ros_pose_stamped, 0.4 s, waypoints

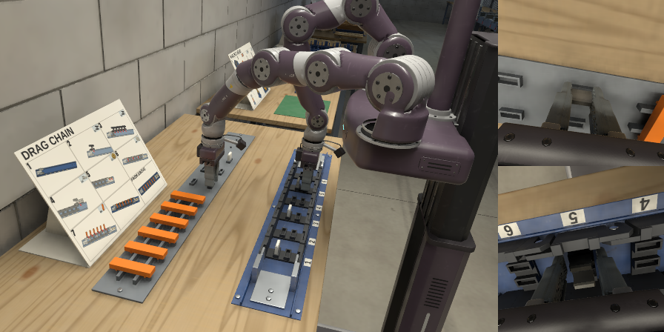R 233 -157 33, 0 0 -100, 1 100 0, 42. L 524 -67 31, 0 -1 -100, 1 100 -1, 27. Base. Camera 164 1043 656, 19 -88 -44, -97 -25 7
right_pose: {position: {x: 0.2327, y: -0.1567, z: 0.0326}, orientation: {x: 0.003, y: 1.000, z: 0.000, w: 0.001}}
right_gripper: {position: 0.0420}
left_pose: {position: {x: 0.5242, y: -0.0674, z: 0.0308}, orientation: {x: -0.006, y: -1.000, z: 0.004, w: 0.001}}
left_gripper: {position: 0.0271}
base: {forward: 0.0000, left: 0.0000, turn_left: 0.000}

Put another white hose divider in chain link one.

right_pose: {position: {x: 0.2330, y: -0.1565, z: 0.0410}, orientation: {x: 0.003, y: 1.000, z: 0.000, w: 0.001}}
right_gripper: {position: 0.0419}
left_pose: {position: {x: 0.5240, y: -0.0675, z: 0.0346}, orientation: {x: -0.005, y: -1.000, z: 0.002, w: 0.001}}
left_gripper: {position: 0.0000}
base: {forward: -0.0001, left: 0.0001, turn_left: 0.000}
